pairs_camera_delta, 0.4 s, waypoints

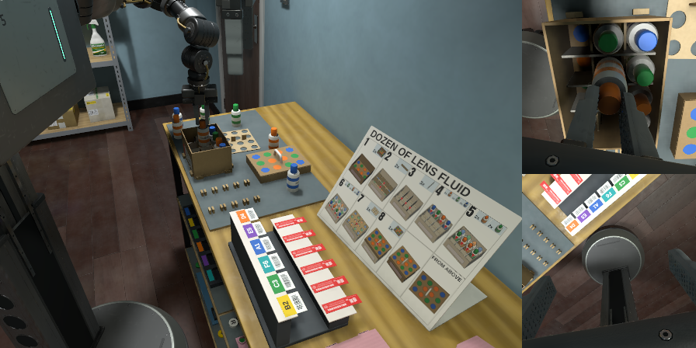R -29 -182 550, -1 82 57, -9 57 -82, 110. L -198 -179 1241, -1 82 58, 99 -5 10, 21. Base. Camera 730, 1 -82 -58

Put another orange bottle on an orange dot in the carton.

R: position x=+0 y=+0 z=+0 | L: position x=-1 y=+42 z=+30 rotation rx=+0.0 ry=+0.1 rz=-0.2 grip=-21 | base forward=+0 left=+0 turn_left=+0.0
